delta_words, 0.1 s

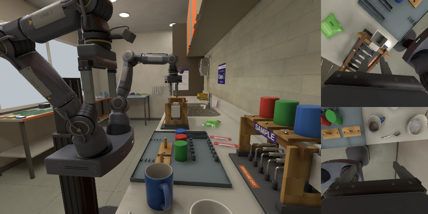R -157 37 408, 0 100 0, -13 0 -99, 110. L 86 96 1034, 0 100 0, -90 0 -43, 32. Base. Camera 341, -1 18 98, 100 3 0

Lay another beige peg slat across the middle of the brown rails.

R right 0 L left 11 down 15 near 55 ccw 9 B500500500
